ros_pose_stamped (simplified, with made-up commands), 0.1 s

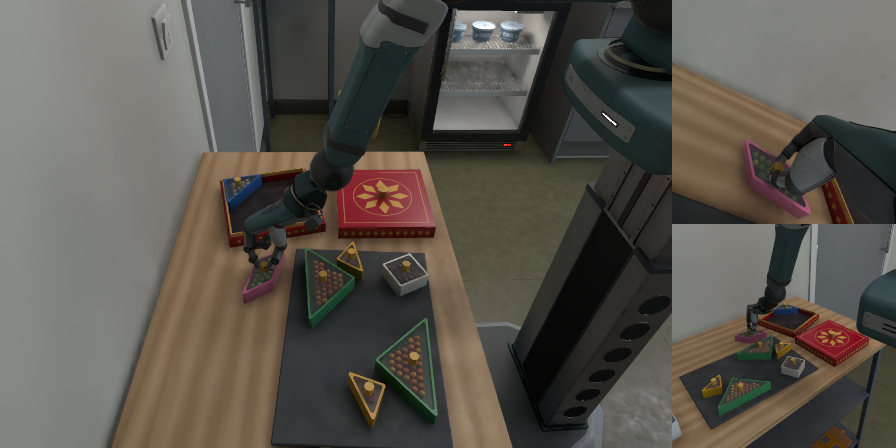R 687 54 888, 9 24 -97, 96 -27 2, 3, tips 15 33 124, 16 59 125, 6 44 65. Base. Camera 604 692 1564, -6 -74 -67, -100 7 2
pose: {position: {x: 0.6867, y: 0.0539, z: 0.8876}, orientation: {x: -0.789, y: -0.601, z: -0.109, w: 0.067}}
gripper: {position: 0.0035}
thumb: {thumb_x: 0.0152, thumb_y: 0.0329, thumb_z: 0.1241}
index: {index_x: 0.0158, index_y: 0.0587, index_z: 0.1252}
middle: {middle_x: 0.0065, middle_y: 0.0440, middle_z: 0.0652}
base: {forward: 0.0000, left: 0.0000, turn_left: 0.000}

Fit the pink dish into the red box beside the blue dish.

pose: {position: {x: 0.6856, y: 0.0516, z: 0.8881}, orientation: {x: -0.757, y: -0.648, z: -0.067, w: 0.040}}
gripper: {position: 0.0000}
thumb: {thumb_x: 0.0161, thumb_y: 0.0377, thumb_z: 0.1232}
index: {index_x: 0.0165, index_y: 0.0542, index_z: 0.1237}
middle: {middle_x: 0.0064, middle_y: 0.0440, middle_z: 0.0650}
base: {forward: -0.0001, left: 0.0000, turn_left: 0.000}
